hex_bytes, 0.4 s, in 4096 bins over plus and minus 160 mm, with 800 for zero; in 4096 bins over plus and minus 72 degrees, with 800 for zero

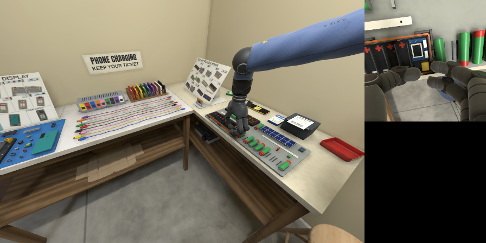R 274 443 508, 7 100 -7, 31 -9 -95, 13, tips 0 -19 158, 15 19 162, -15 14 159. Camera 474, 0 60 80, 100 0 0

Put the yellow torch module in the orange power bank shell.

8E093A75580F806707E0D8007FC7FB8008067F380083280E
